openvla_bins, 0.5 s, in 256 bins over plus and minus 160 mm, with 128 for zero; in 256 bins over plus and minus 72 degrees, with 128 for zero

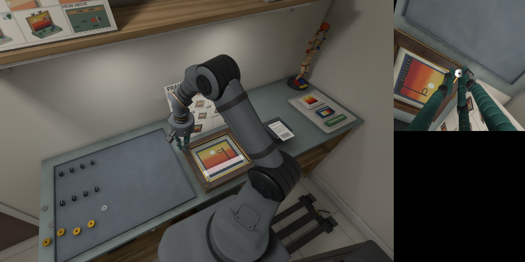R -60 76 897, -1 64 77, -98 14 -13, 22. Base. Head -26 50. Camera 824, 0 -64 -77

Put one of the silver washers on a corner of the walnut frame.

206 86 163 128 128 128 27 128 128 128 128 128
